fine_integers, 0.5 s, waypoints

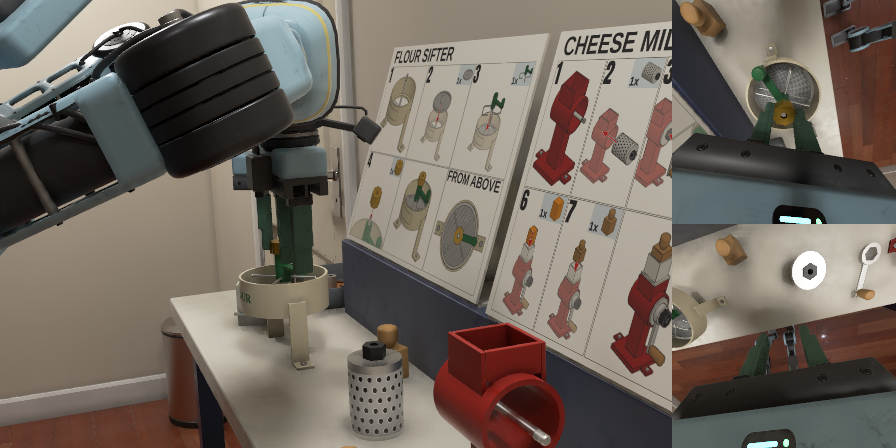R 452 -164 187, 0 1 -100, -2 -100 -1, 42. L 500 73 157, 0 1 -100, -83 56 1, 27. Base. Camera 207 -1016 388, 32 93 -19, 94 -33 -5
45174,-16356,18688,-31324,285,19,4240,50002,7272,15670,-14784,27706,132,2700,0,0,0

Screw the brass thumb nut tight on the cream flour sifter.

45169,-16357,18690,-31320,285,18,4240,49987,7295,15653,1064,31420,98,0,-17,-1,0
